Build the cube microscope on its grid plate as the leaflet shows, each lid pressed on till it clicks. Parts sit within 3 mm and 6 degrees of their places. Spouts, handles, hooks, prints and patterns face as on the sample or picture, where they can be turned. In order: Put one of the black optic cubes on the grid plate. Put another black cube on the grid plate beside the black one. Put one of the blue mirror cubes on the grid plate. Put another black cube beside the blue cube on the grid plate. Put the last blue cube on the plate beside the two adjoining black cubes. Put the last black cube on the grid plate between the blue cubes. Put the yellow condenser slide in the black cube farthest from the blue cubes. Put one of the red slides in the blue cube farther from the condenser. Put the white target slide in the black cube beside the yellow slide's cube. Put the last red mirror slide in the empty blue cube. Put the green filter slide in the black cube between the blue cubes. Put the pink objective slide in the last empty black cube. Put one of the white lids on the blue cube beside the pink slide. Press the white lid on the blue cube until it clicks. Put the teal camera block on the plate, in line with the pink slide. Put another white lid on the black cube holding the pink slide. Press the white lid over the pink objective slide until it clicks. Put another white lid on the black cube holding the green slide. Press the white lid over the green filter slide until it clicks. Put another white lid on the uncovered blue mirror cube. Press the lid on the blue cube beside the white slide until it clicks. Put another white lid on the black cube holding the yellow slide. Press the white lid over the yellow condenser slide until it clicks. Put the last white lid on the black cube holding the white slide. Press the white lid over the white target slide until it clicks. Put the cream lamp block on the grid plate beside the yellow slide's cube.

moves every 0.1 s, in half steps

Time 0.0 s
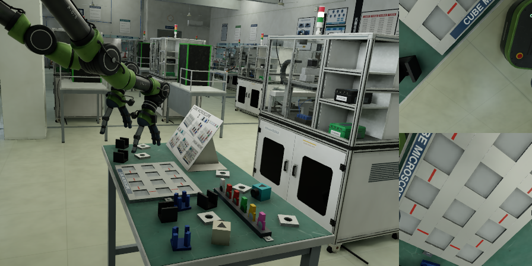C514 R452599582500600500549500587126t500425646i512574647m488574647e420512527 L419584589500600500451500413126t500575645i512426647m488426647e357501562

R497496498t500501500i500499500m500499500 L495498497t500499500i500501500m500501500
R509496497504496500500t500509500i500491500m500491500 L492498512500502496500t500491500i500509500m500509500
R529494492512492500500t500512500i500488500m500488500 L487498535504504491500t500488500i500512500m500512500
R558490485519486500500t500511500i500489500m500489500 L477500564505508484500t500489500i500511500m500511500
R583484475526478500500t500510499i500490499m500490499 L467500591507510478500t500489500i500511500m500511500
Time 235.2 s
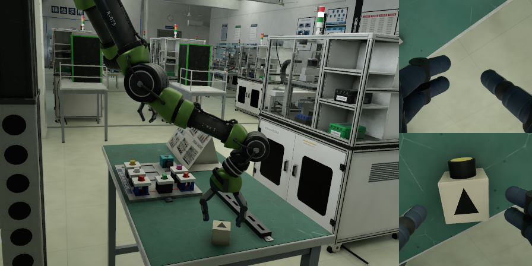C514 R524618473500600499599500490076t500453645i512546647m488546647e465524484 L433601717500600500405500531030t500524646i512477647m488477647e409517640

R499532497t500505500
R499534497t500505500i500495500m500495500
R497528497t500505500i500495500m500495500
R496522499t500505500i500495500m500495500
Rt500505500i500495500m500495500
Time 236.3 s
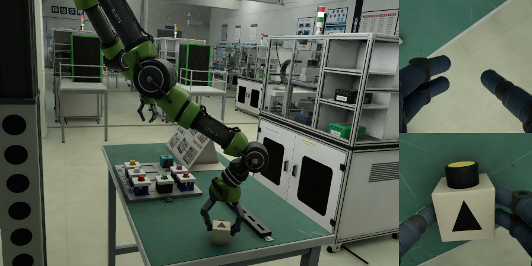C514 R524624473500600500600500491049t500467646i512533647m488533647e471521482 L433601717500600500405500531030t500524646i512477647m488477647e409517640

R498496499501500498500t500512497i500491498m500492498
R498478499500494496500t500519495i500486497m500487497
R495456502497486490500t500520495i500485497m500486497
R486434514496470483500t500519495i500484497m500485497
R475418525494456476500
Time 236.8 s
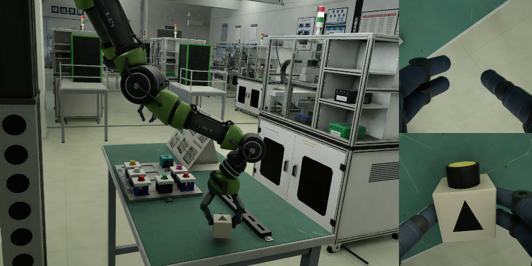C514 R524618474506600499600494501046t500469645i512532647m488532647e462526485 L433600717500600500405500531030t500524646i512477647m488477647e408517640

R464416537491444468500i500484496
R453422552486434464500
R445434562483426461500
R440448569481422460500
R440460569480422460500
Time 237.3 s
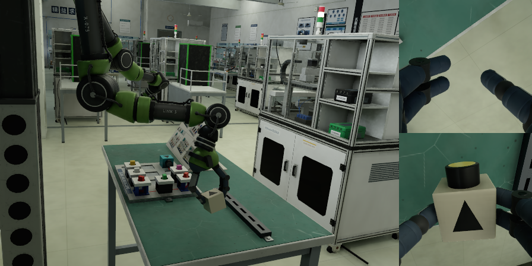C514 R515604486531595498584473548046t500469645i512532647m488532647e430534490 L433601717500600500405500531030t500524646i512477647m488477647e409517640

R440470569477422461500 L499498497
R442478569476420462500
R443484568475420466500
R443488568472420467500
R443492568471420469500
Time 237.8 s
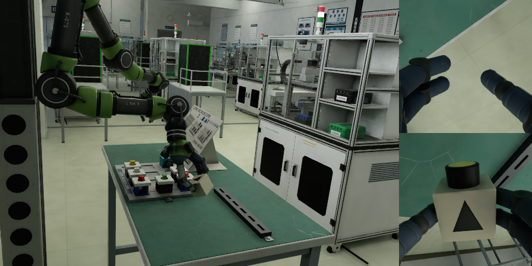C514 R504600500553585506537471588046t500469645i512532647m488532647e403533484 L433601717500600500405500531030t500524646i512477647m488477647e409517641

R445494568470418473500
R445496568468418477500
R445498568467418480500
R445500568467418485500
R445500568466416488500
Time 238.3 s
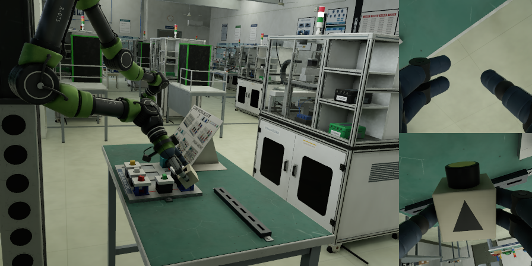C514 R493600515558579519479491597046t500469645i512532647m488532647e395528468 L433601717500600500405500531030t500524646i512477647m488477647e409517641

R447498567464416492500
R447498569464418499500
R447498567462418502500
R448498570463418507500
R448496570462418509500
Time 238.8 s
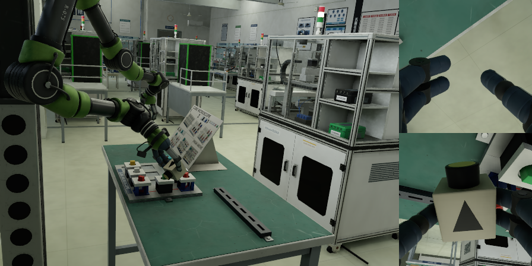C514 R482600530543586527429514569046t500469645i512532647m488532647e400527458 L433601717500600500405500531030t500524646i512477647m488477647e409517641

R448496572463418511500
R448496572462420513500
R446496575464420516500
R445496577462420519500
R441498582462420519500
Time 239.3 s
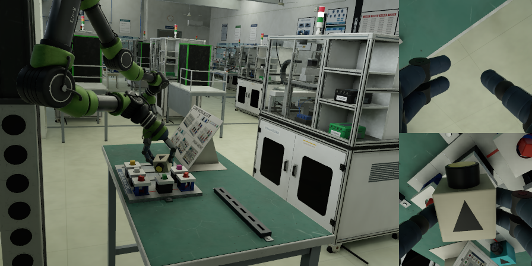C514 R471600545519596520403516516046t500469645i512532647m488532647e407528459 L433601717500600500405500531030t500524646i512477647m488477647e409517641

R439496588461420521500
R430498599464424520500
R421496611467428519500
R410498621474446516500
R403498629484466509500
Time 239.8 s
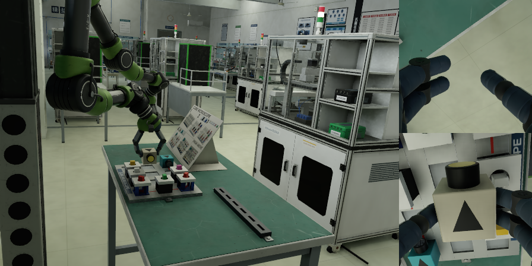C514 R456600567501600502406502466046t500469645i512532647m488532647e418533474 L433601717500600500405500531030t500524646i512477647m488477647e409517641

R400504632
R397510633
R402526627
R408542618
R425560595
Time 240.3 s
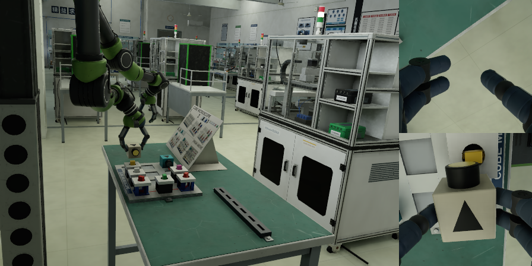C514 R436605593501600499407501462046t500469645i512532647m488532647e422534499 L433601717500600500405500531030t500524646i512477647m488477647e409517640

R445572566
R467572539
R483564517
R493546506
hold
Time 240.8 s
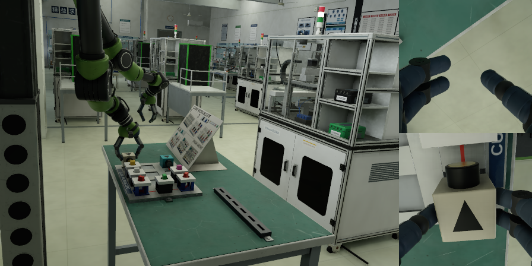C514 R431618600501600499407500463046t500469645i512532647m488532647e420532512 L433601717500600500405500531030t500524646i512477647m488477647e409517640

R499510497
hold
hold
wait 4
R500496496
hold
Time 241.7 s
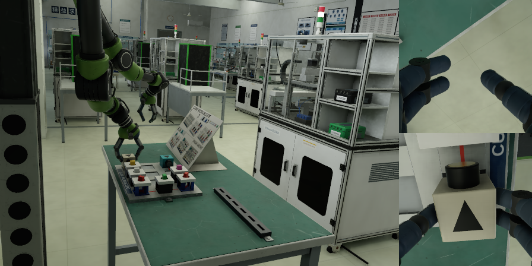C514 R431619600500600500407500462046t500469645i512532647m488532647e420532513 L433601717500600500405500531030t500524646i512477647m488477647e409517640

hold
R499498497
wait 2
R501504498502502501500
R501508496
R501512496
